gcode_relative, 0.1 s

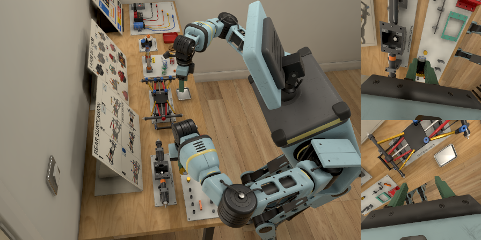R 450 -332 175, 1 0 -100, -33 -95 0, 70. L 498 76 112, -1 0 -100, -100 -1 1, 19. Base. Camera 604 795 1147, -8 -68 -73, -99 12 0

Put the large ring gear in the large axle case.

T2 G91 G1 X20.7 Y-8.6 Z-1.3 A0.0 B0.0 C0.0 S9.3
